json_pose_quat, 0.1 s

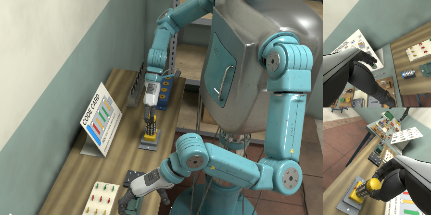R 330 -71 924, -1 0 -100, 47 88 0, 27, tips 8 26 124, 21 67 125, 5 68 126. L 457 397 1029, 0 0 -100, -100 0 0, 96, tips 15 12 123, 21 -106 124, 4 -106 125. Base. Camera 589 965 1833, -21 -75 -63, -97 24 5
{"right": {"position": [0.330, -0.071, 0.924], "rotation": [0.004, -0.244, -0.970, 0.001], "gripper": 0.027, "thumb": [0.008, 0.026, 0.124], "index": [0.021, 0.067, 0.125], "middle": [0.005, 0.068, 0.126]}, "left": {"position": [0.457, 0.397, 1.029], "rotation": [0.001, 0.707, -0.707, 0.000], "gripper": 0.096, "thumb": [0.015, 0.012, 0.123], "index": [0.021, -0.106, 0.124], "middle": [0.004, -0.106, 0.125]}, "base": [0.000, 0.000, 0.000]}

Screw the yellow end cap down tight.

{"right": {"position": [0.332, -0.072, 0.924], "rotation": [-0.001, -0.332, -0.943, 0.001], "gripper": 0.011, "thumb": [0.021, 0.056, 0.114], "index": [0.020, 0.049, 0.120], "middle": [0.005, 0.057, 0.122]}}
